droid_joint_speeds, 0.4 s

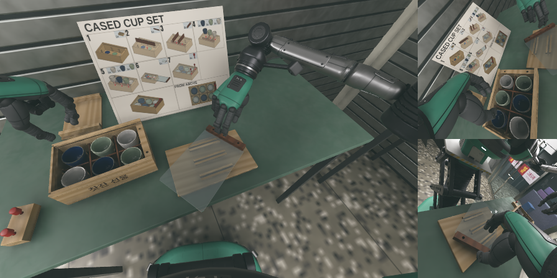R joints 85 38 -80 80 124 -94 -94, 456 -105 887, -11 9 -99, -72 68 14, 50, tips 15 14 124, 24 79 125, 6 80 125, -10 40 66, -21 39 59. L joints 115 96 -97 134 89 -62 10, 409 273 976, -2 0 -100, -87 49 1, 34, tips 15 -22 124, 24 -71 125, 6 -72 125, -9 -40 66, -22 -39 59. Torso joints 217. Base. Camera 147 -8 1256, 58 -8 -81, -10 -99 2

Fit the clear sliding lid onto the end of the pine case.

[-0.08, -0.07, -0.02, -0.09, -0.07, 0.01, -0.12, 0.47, 0.000, 0.000, 0.000, 0.000, 0.000, 0.000, 0.000, 0.000, 0.000, 0.000, 0.000, 0.000, 0.000, 0.000, 0.000, 0.14, 0.44, 0.10, 0.01, 0.21, -0.22, -0.30, 0.64, 0.000, 0.000, 0.000, 0.000, 0.000, 0.000, 0.000, 0.000, 0.000, 0.000, 0.000, 0.000, 0.000, 0.000, 0.000, 0.001, 0.000, 0.000, 0.000]
